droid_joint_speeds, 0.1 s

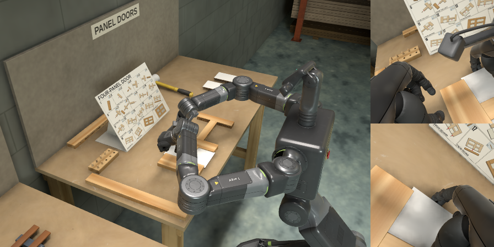R joints 93 15 -93 76 73 -78 64, 553 -16 35, -31 1 -95, 95 -1 -31, 96, tips 15 -13 123, 24 106 124, 6 107 126, -10 40 66, -21 40 59. L joints 96 49 -85 113 66 -67 73, 514 125 134, 1 -29 -96, -100 1 -1, 17, tips 15 -24 124, 15 -69 125, 6 -43 74, -10 -41 66, -22 -39 59. Torso joints 270. Base. Camera -62 1194 1100, 36 -74 -57, -90 -44 1

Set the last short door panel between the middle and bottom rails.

[0.00, 0.02, 0.01, 0.05, 0.00, -0.02, 0.03, 0.00, 0.000, 0.000, 0.000, 0.000, 0.000, 0.000, 0.000, 0.000, 0.000, 0.000, 0.000, 0.000, 0.000, 0.000, 0.000, 0.00, 0.00, 0.00, 0.00, 0.00, 0.00, 0.00, 0.83, 0.000, 0.000, 0.000, 0.000, 0.000, 0.000, 0.000, 0.000, 0.000, 0.000, 0.000, 0.000, 0.000, 0.000, 0.000, 0.000, 0.000, 0.000, 0.00]
